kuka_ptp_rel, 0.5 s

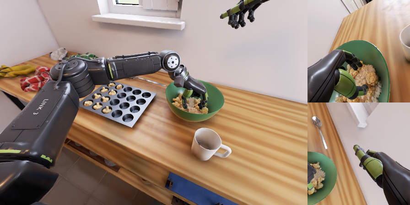R joints 121 18 -88 41 103 -83 -2, 622 -138 334, 0 -1 -100, 87 49 -1, 0, tips 64 96 80, 23 81 105, 5 84 111, -13 78 105, -32 69 91. L joints 96 22 -92 80 111 -53 -19, 521 -40 70, -4 -7 -100, -28 96 -6, 47, tips 15 -16 124, 24 -78 125, 6 -78 125, -10 -40 66, -21 -39 60. Torso joints 283. Base. Head 15 42. Camera 104 21 438, 72 19 -67, 26 -97 0

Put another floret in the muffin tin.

R: PTP_REL {A1 -0.01, A2 -0.03, A3 0.00, A4 -0.06, A5 0.00, A6 0.00, A7 -0.03}
L: PTP_REL {A1 0.86, A2 0.43, A3 -0.16, A4 2.50, A5 -0.94, A6 -2.83, A7 -3.20}
